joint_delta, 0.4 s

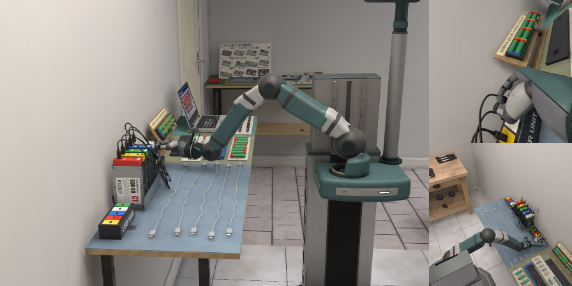R joints 105 50 94 -52 99, -107 -739 96, 37 -93 7, -92 -37 -14, 0, tips 17 39 105, 19 53 108, 7 46 62. Torso joints 494. Base. Camera 1790 -327 681, -95 -8 -29, -8 100 -2

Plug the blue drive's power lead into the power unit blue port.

R500521494471518500t501510494i502489493m500500500 B500500500
